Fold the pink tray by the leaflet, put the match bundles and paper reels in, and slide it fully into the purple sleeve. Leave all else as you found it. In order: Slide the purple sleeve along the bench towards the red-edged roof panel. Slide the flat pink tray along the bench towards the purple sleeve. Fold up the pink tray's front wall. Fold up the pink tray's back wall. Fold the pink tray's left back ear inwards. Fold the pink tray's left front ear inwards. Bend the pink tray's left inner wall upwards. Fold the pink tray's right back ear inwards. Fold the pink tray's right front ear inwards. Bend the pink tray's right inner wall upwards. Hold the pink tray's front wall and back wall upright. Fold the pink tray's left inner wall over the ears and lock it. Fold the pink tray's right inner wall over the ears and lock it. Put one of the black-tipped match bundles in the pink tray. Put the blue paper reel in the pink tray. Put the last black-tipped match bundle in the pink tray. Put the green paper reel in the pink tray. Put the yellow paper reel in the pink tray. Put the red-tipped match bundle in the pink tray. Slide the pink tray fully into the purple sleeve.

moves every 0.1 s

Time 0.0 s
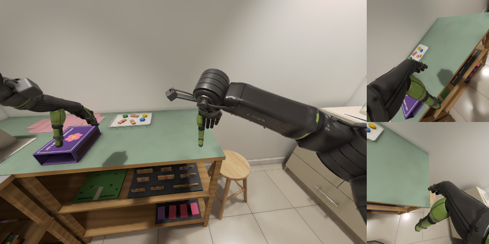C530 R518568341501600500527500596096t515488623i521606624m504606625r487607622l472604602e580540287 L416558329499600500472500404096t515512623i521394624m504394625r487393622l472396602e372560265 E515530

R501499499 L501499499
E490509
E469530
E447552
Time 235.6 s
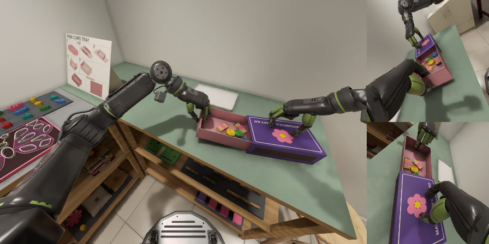C545 R588582321500600500426500567050t515514624i524579625m507579625r490541566l479539559e633553239 L516584334519598497403519515002t515463624i524446626m506445626r490457555l478458550e425571308 E500545

Ri500500499
hold
hold
Rt500500499i500500501 L504505498501502504500
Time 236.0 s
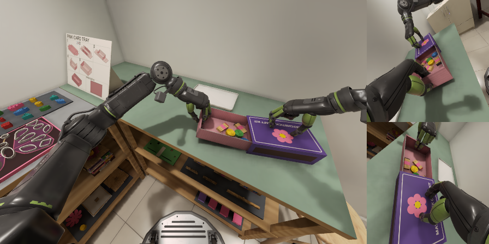C545 R588582321500600500426500567050t515514624i524579625m506579625r490541566l479539559e633553239 L516584334518598497403519515002t515463624i524446626m506445626r490457555l478458550e425571308 E500545

Ri500500501 L510511497501503507500
L514512496501503508500
L515512495502503507500
Rt500500501 L519510494502502507500
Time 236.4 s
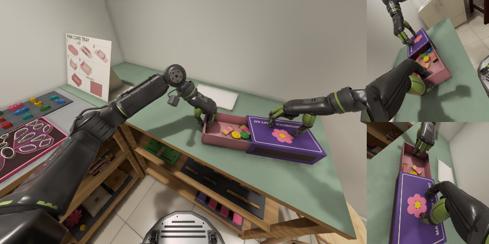C545 R588582321499600500426499567050t515514624i524579625m507579625r490541566l479539559e633553238 L522590333507600499402507521002t515463624i524446626m506446625r490457555l478458550e432569310 E500545

L525507493501501506500i499507498m499508496
L530504493501500504500
Ri500501500 L533502492501500503500
L534501492
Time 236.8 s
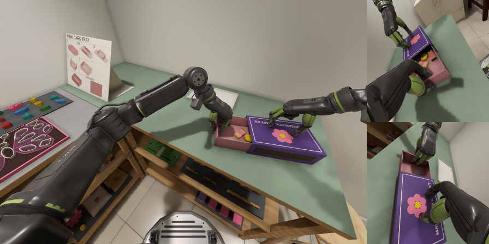C545 R588582321500600500426500567049t515515624i524579625m507579625r490541566l479539559e633553239 L536592329500600499402500521002t515464625i524447626m506447625r490457555l478458550e445566311 E500545

L533500492e526488500
L527500493e520482501
Rt500499500 L520499495t502489497i499504499m500504498e514485500
L510499497t501496499i500501499m500501499e509492500
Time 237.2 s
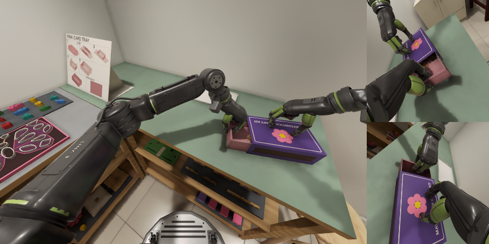C545 R588582321500600500426500567049t515515624i524579625m507579625r490541566l479539559e633553239 L547592327500600500402500521002t515464625i524447626m506447625r490457555l478458550e454561311 E500545

Lt500501500i500499500m500499500
Lt500503500i500496500m500497500
Lt500505500i500495500m500495500
Rt500499500 Lt500507499i500488500m500491500r500502504l500502504
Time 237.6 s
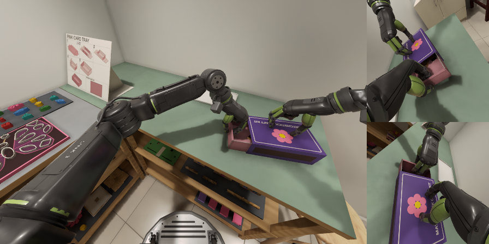C545 R588582321500600500426500567050t515515624i524579625m507579625r490541566l479539559e633553239 L547593327500600500402500521011t515468625i524443626m506443625r490457556l478458550e455560311 E500545

Lt500503499i499492499m500493500l500501503
Li499495500r500502507l501502506
Lt500499500r500501504l501501502
Rt500498500 Ll501502503
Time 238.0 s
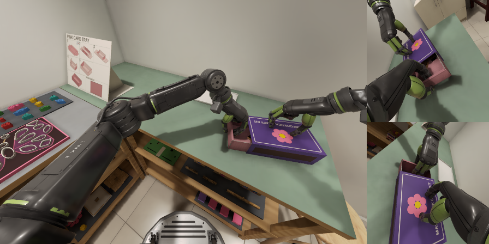C545 R588582321500600500426500567050t515515624i524579625m507579625r490541566l479539559e633553239 L547593327500600500402500521019t515470624i524436626m506437625r490459562l479461556e455560311 E500545

Li500501500r500500502l501501503
Rm499500500
Lr500500502
L499497500i500499500m500499500r500500502
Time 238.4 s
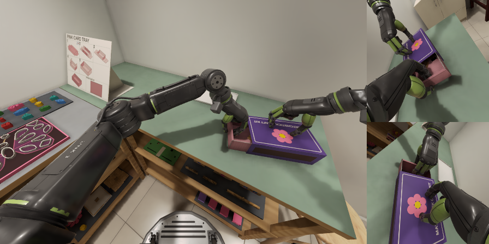C545 R588582321500600500426500567050t515514624i524579625m506579625r490541566l479539559e633553239 L547593327500600500402500521018t515470624i523437626m506437625r490459564l479462559e455560311 E500545

L499485500500500499500i500499500l500499501e499486501
L497473500500500497500t500501500e493475502
Rt500499501m501500501 L489471501499500493500e481484502
Rm501500500 L482477503498500489500
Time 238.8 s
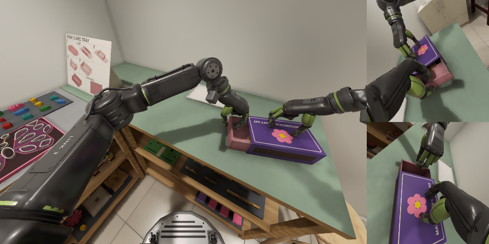C545 R588582321500600500426500567050t515514624i524580625m506579626r490541566l479539559e632553239 L544583328508600499403508521020t515471624i524436626m506436625r490459566l479461559e450553312 E500545

L478490504497500486500
Rt500498500 L477501504496500484500
L479510504496500483500
L483516504496500483500
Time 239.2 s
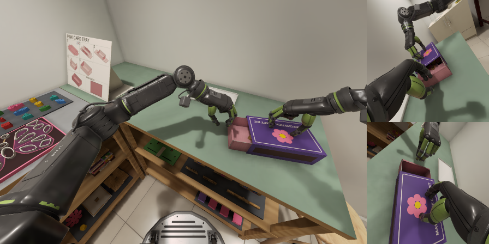C545 R588582321500600500426500567050t515514625i524580625m507579625r490541566l479539559e633553239 L536584329531595493407532520020t515471624i524436626m506436625r490459566l479461559e436565311 E500545

L489522502497500486500
L496525500498500489500
Ri500499500 L510520497499500492500e503521494
L524512495499500496500
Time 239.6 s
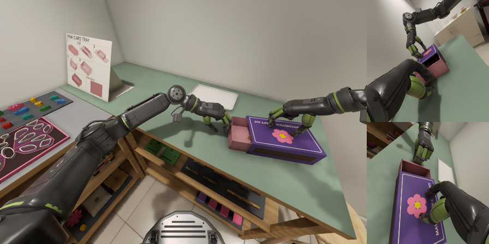C545 R588582321500600500426500567051t515514625i524579625m507579625r490541566l479539559e633553238 L539593329545589491413546519020t515471624i524436626m506436625r490459566l479461559e432579307 E500545

Rt501499500 L532505493
L532502492
L525499493
Rt500499500 L516498495
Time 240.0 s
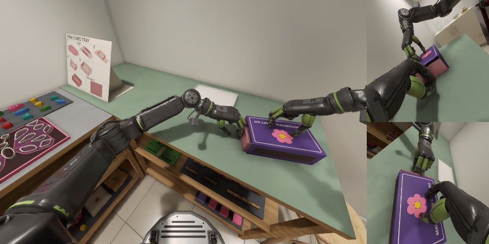C545 R588582321500600500426500567050t515514624i524579625m507579625r490541566l479539559e633553239 L551594326545589490413546519020t515471624i524436626m506436625r490459566l479461560e442579308 E500545

L511498497
L508499498
L504499498500500499500
hold
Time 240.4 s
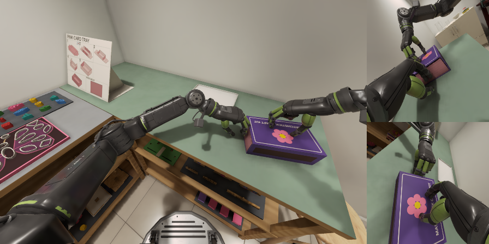C545 R588582321500600500426500567050t515513624i524579625m507579625r490541566l479539559e633553238 L554594326546588490414547518020t515471624i524436626m506437625r490459566l479461560e445579308 E500545

Rt500501500i500501500
Lm500498501
R499499499 L498499500
R499490498 L490496501m501497501
R500478497 L481492503500500501500
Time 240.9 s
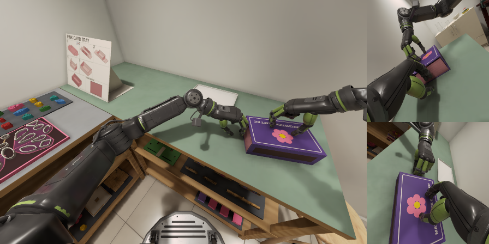C545 R588580320500600500426500567050t515514624i524579625m507579625r490541566l479539559e632553239 L551593326546588490414547518021t515471624i524436626m507435626r490459566l479461560e443579307 E500545

R503466490 L475482504501500503500m501500500e482483505
R506461482 L474473505502500506500m500501500e484474507
R507467479 L479467503502500509500e492469507
R506478481 L486466501501500509500e499465507
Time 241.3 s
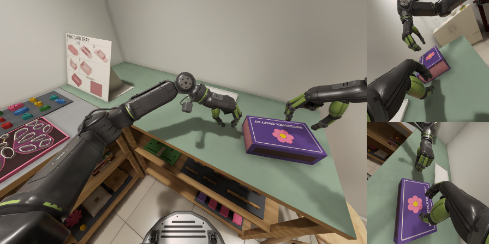C545 R591565313500600500426500567050t515514624i524579625m507579625r490541566l479539559e633551237 L541582328537593492409538519020t515471624i524436626m507436626r490459566l479461560e437570310 E500545

R504489489 L491472501501500508500e503471505
R501496496 L493480501501500506500e504480503
L496489500
hold
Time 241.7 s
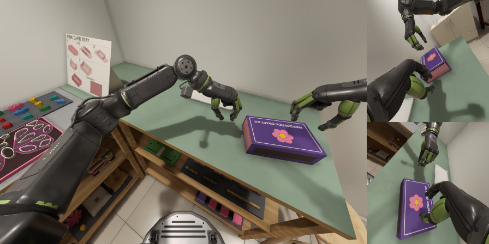C545 R592564312500600500426500567050t515514624i524579625m507579625r490541566l479539559e633551235 L539575329530595493407531519020t515471624i524436626m507436626r490459566l479461560e437561311 E500545

L499499499
hold
hold
hold
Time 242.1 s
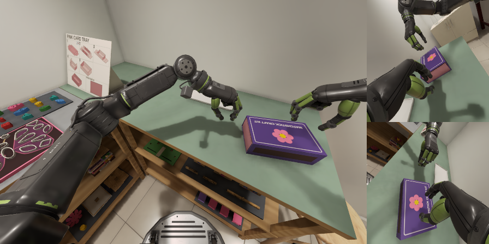C545 R592564312500600500426500567050t515514624i524579625m507579625r490541566l479539559e633551235 L539575329530595493407531519020t515471624i524436626m507436626r490459566l479461560e437561311 E500545

hold
hold
hold
hold
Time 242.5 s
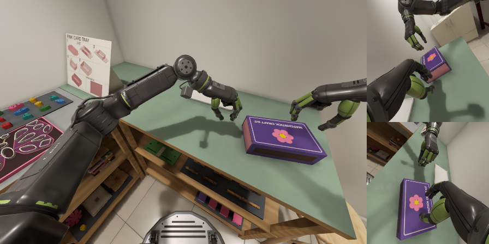C545 R592564312500600500426500567050t515514624i524579625m507579625r490541566l479539559e633551235 L539575329530595493407531519020t515471624i524436626m507436626r490459566l479461560e437561311 E500545

done
